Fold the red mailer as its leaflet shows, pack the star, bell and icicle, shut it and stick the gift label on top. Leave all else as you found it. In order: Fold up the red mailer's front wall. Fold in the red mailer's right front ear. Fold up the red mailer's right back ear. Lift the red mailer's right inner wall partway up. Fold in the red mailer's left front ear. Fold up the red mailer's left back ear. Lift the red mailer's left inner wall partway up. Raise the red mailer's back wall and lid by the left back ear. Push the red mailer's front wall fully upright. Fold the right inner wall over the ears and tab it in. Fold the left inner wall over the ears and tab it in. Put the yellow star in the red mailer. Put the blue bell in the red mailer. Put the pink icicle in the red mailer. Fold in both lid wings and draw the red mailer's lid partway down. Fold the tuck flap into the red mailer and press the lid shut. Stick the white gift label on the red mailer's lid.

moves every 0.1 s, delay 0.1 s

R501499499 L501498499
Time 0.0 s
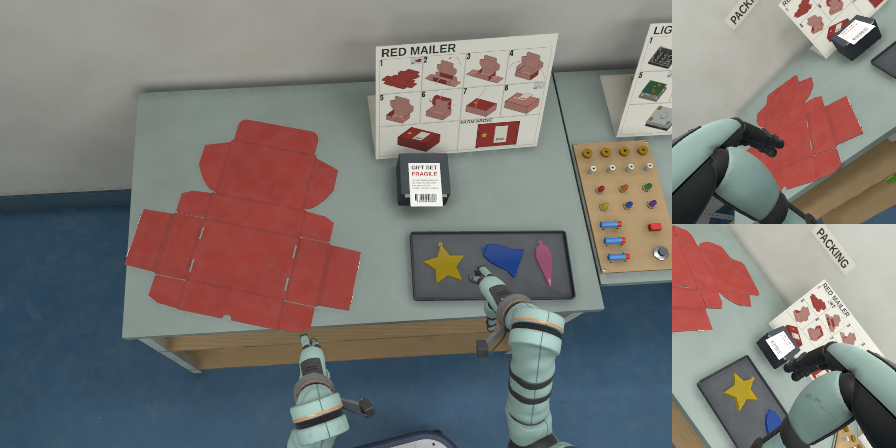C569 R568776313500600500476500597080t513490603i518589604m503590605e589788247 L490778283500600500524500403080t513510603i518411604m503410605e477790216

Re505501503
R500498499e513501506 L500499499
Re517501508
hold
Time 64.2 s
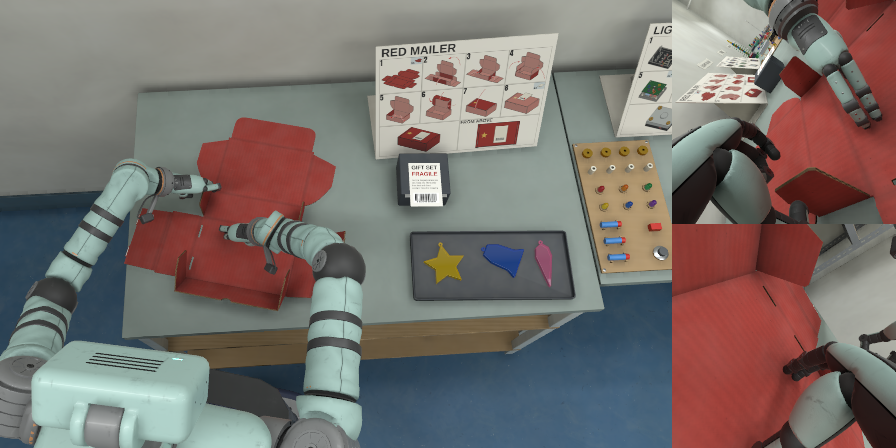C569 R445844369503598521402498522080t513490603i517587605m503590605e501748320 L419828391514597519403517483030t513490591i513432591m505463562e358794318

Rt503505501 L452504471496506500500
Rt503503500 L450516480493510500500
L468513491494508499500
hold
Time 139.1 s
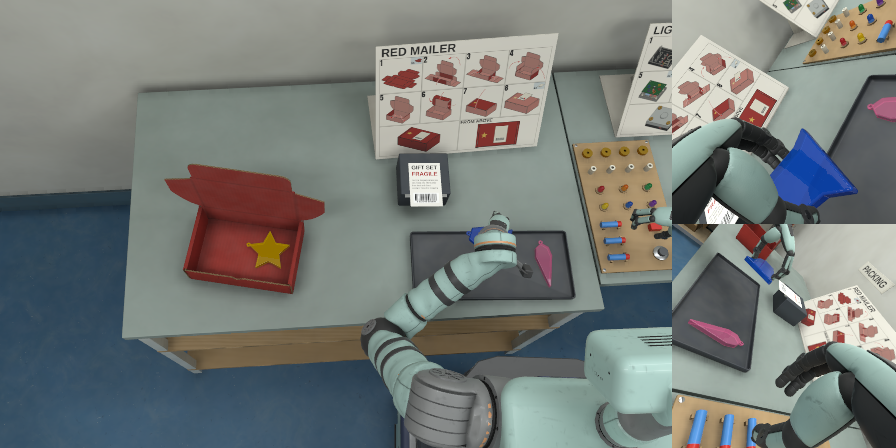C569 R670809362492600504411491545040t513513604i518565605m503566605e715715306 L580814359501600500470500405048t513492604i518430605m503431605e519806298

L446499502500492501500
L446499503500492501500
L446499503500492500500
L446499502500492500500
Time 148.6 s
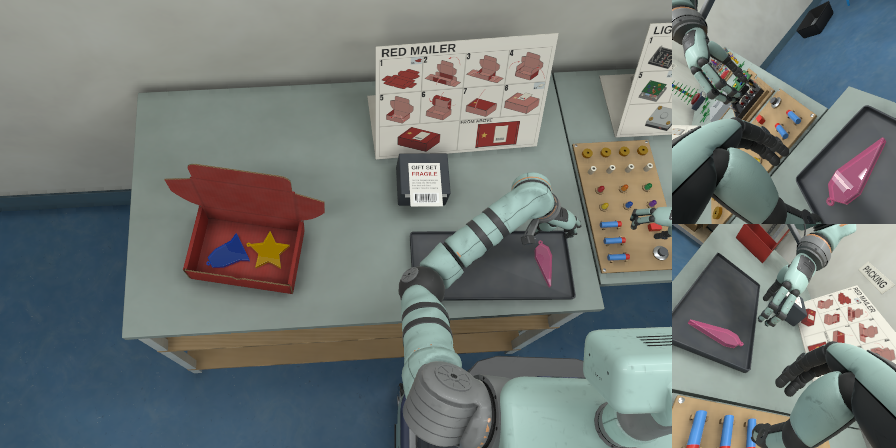C569 R670809362492600504411491545040t513513604i518565605m503566605e715715306 L621818363500600500400500501061t513498604i518424605m503424605e542789322

L505530489t500491500i500505500m501503500e495502499
L505537487t500499500i500501500m501500500e497505496
L505537488t500494500i500504500m500503500
L503533491t500502500i500501500
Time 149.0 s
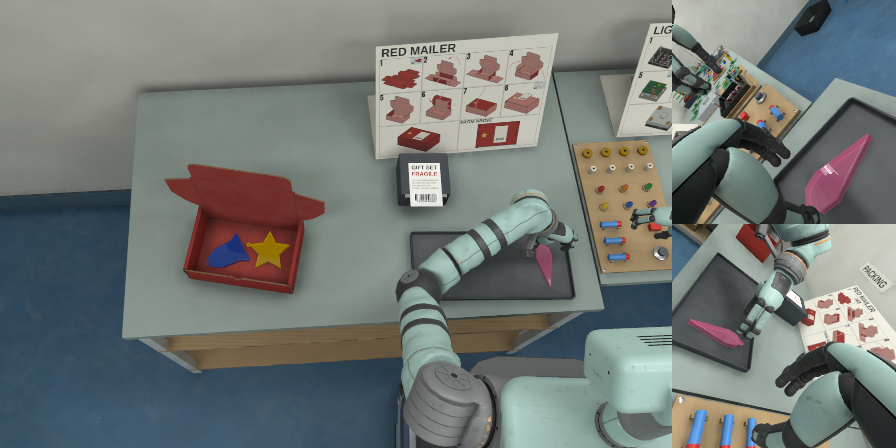C569 R670809362492600504411491545040t513513604i518565605m503566605e715715305 L623832359500600500400500501052t513492604i518428605m504426605e540791321

L501527495
L500517498500500500500i500499500
L499508499t500501500
L499503499
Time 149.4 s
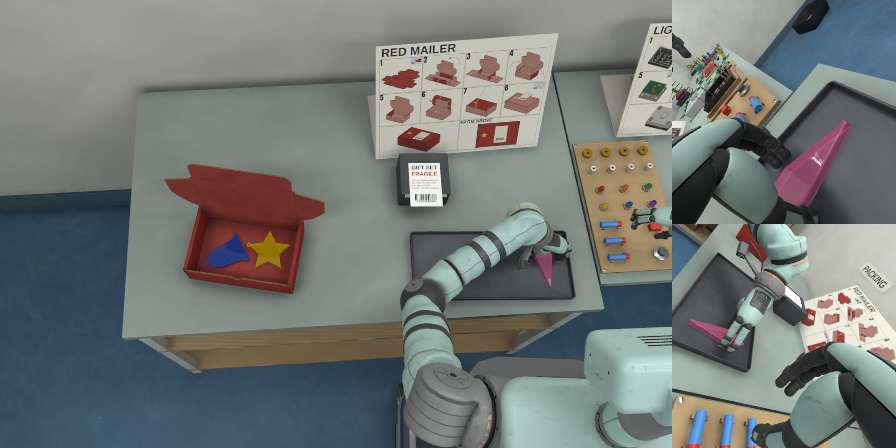C569 R671809362492600504411491545040t513513604i518565605m503566605e715715305 L624842358500600500400500501052t513493604i518429605m503428605e543795317

hold
hold
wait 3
L498498499
hold
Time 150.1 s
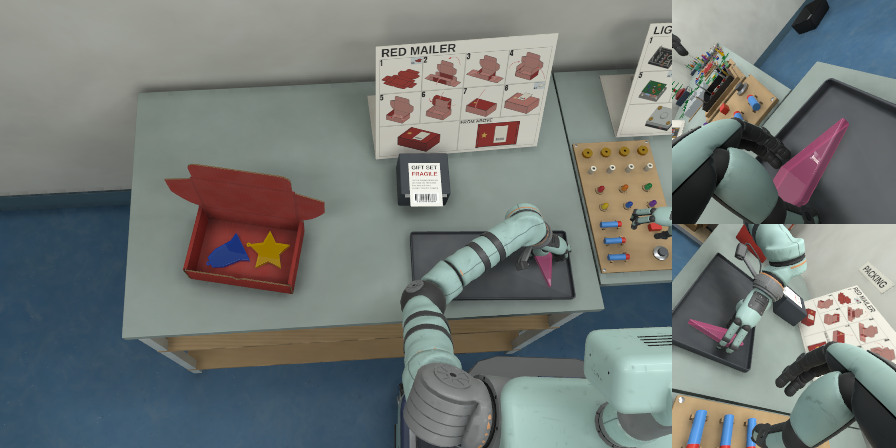C569 R670809362492600504411491545040t513513604i518565605m503566605e715715306 L624843358500600500400500501052t513493604i518428605m503428605e543795317

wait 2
Lt500495500i500505500m500505500
hold
Lt500495500i500505500m500505500
Lt500495500i500505500m500505500
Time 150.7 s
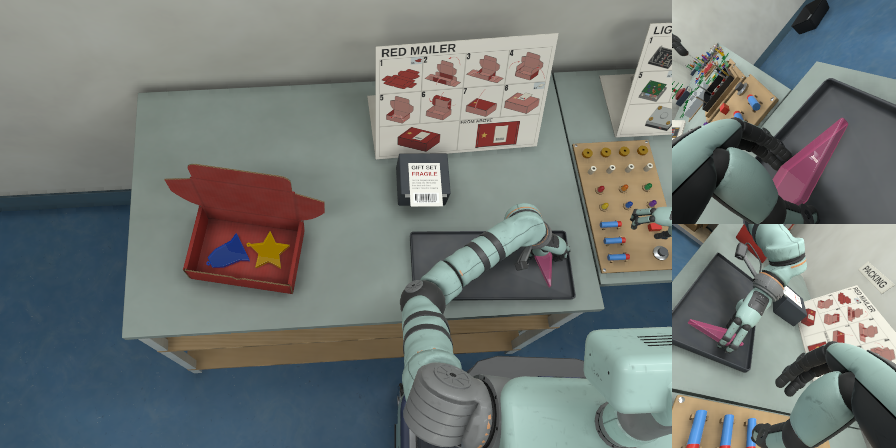C569 R670809362492600504411491545040t513513604i518565605m503566605e715715306 L624843357500600500400500501044t513489604i518432605m503432605e543795317

Lt500496500i500505500m500505500
Lt500496500i500505500m500505500
Lt500496500i500505500m500505500
Lt500499500i500501500m500501500
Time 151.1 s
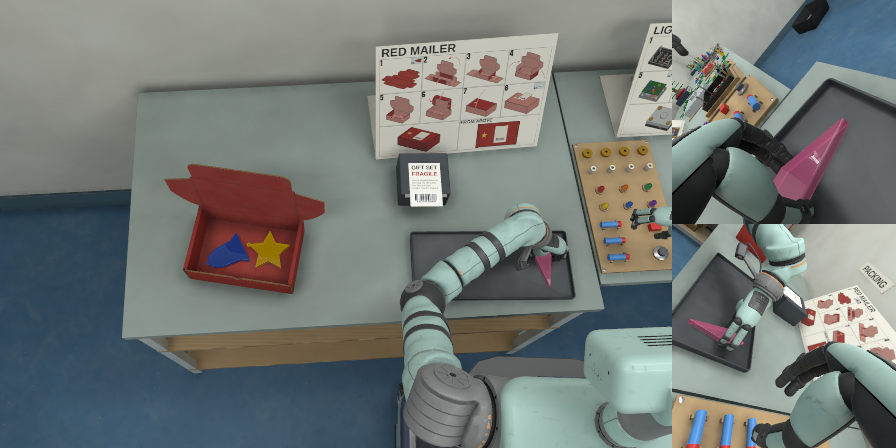C569 R670809362492600504411491545040t513513604i518565605m503566605e715715306 L624843357500600500400500501037t513486604i518437605m503437605e543795317

Lt500494499i500503499m500501499
Lt501489498i500506499m500502499
Lt501486498i499508499m500504499
Lt501487498
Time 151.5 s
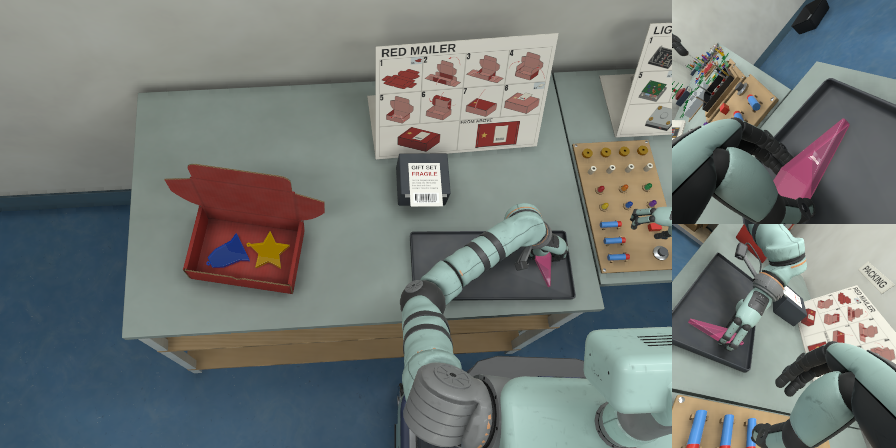C569 R670809362492600504411491545040t513513604i518565605m503566605e715715306 L624843358500600500400500501034t513485604i518438605m503437605e543795317

Lt501486498i499509498m500506499
Li500510498
hold
Li500509498
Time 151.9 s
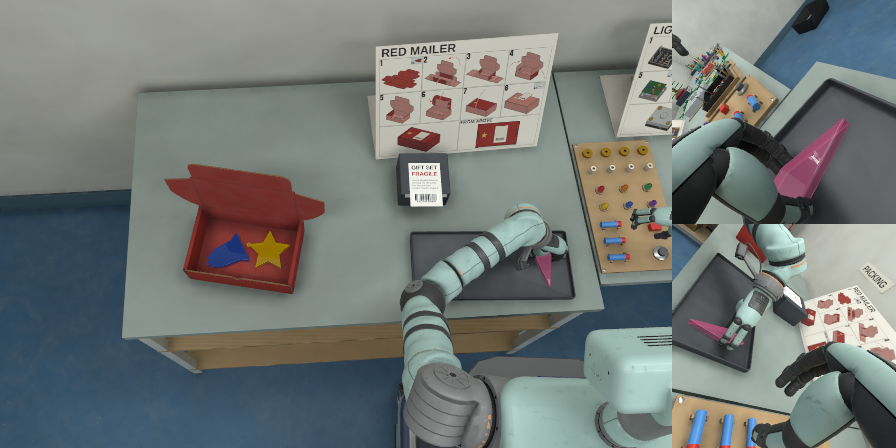C569 R670809362492600504411491545040t513513604i518565605m503566605e715715306 L624843357500600500400500501034t513485605i518439605m503438605e543795317

hold
hold
L498491499
L498479499
L499465499
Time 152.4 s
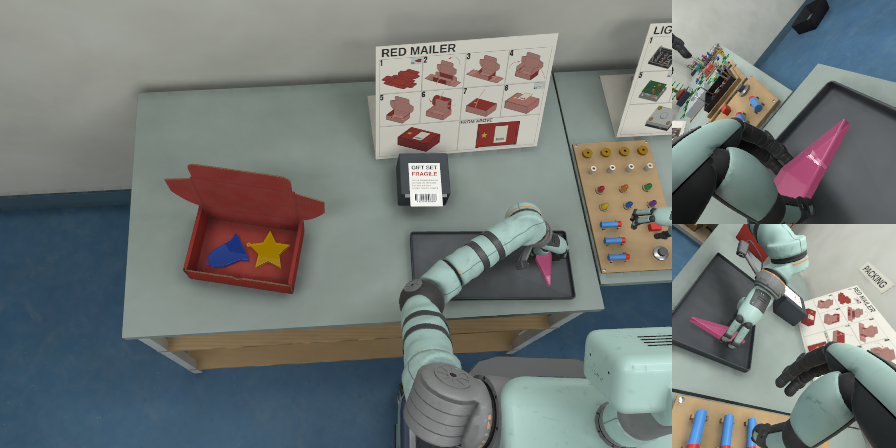C569 R670809362492600504411491545040t513513604i518565605m503566605e715715306 L624839358500600500400500501034t513485605i518439605m503438605e541794318

L500453499
L494449500500498500500
L484452500500495500500
L469464500499490500500
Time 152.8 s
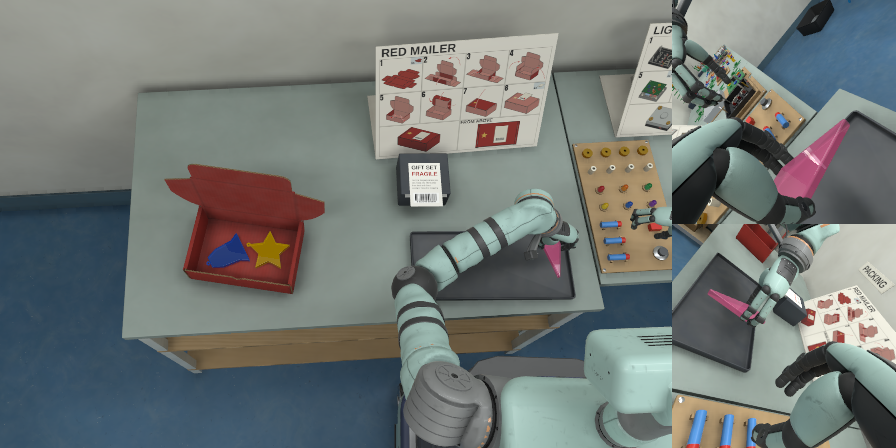C569 R671809362492600504411491545040t513513604i518565605m503566605e715715306 L621819358500600501400500497034t513485605i518439605m503438605e535788323

L455482501499485500500
L446494502499483500500e455506484
L444499502499482500500
L444500502500482500500
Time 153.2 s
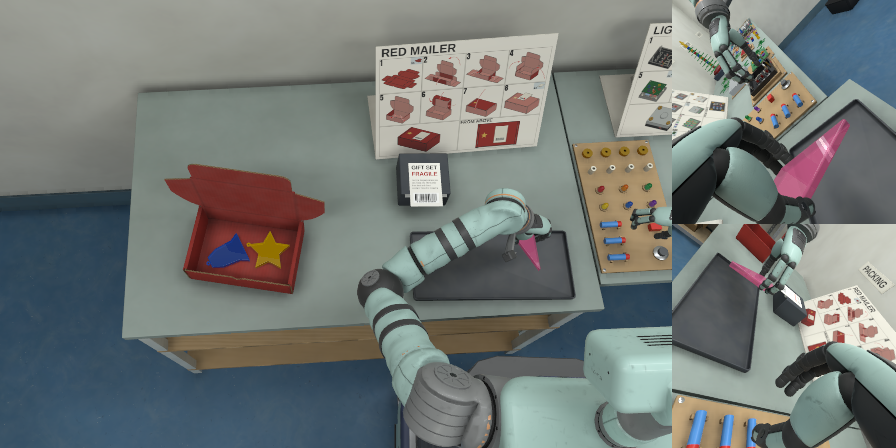C569 R670809362492600504411491545040t513513604i518565605m503566605e715715305 L599814359500600500404500473034t513485605i518439605m503438605e516788318

L444500501500482500500
L444500501499482500500
L445500502500482501500e464497473
L445499502500482501500e468496472
